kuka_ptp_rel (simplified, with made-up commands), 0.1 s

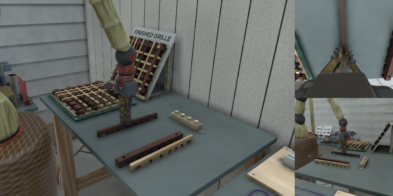R joints -26 16 38 99 -1 27 7, 479 218 891, 0 -1 -100, 33 -94 1, 11. Torso joints 274. Base. Camera 277 -703 1386, 28 88 -39, 96 -29 2

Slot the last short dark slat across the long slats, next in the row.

PTP_REL {A1 -0.02, A2 -0.77, A3 -0.39, A4 0.32, A5 0.01, A6 0.84, A7 0.01}
GRIP(0.0)
